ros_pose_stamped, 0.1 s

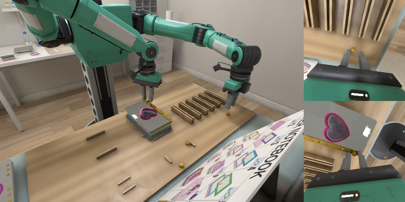R 513 -6 76, 1 0 -100, -88 -48 -1, 22. L 747 257 60, 0 0 -100, -1 100 0, 27. Base. Camera 996 -348 449, -67 50 -55, 60 80 0
right_pose: {position: {x: 0.5132, y: -0.0061, z: 0.0764}, orientation: {x: -0.860, y: 0.510, z: -0.004, w: 0.001}}
right_gripper: {position: 0.0225}
left_pose: {position: {x: 0.7468, y: 0.2571, z: 0.0599}, orientation: {x: 0.006, y: -1.000, z: 0.001, w: 0.000}}
left_gripper: {position: 0.0269}
base: {forward: 0.0000, left: 0.0000, turn_left: 0.000}

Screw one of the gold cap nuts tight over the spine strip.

right_pose: {position: {x: 0.5135, y: -0.0070, z: 0.0755}, orientation: {x: -0.889, y: 0.459, z: -0.001, w: 0.001}}
right_gripper: {position: 0.0285}
left_pose: {position: {x: 0.7473, y: 0.2566, z: 0.0594}, orientation: {x: 0.006, y: -1.000, z: 0.001, w: 0.001}}
base: {forward: 0.0000, left: -0.0002, turn_left: 0.000}
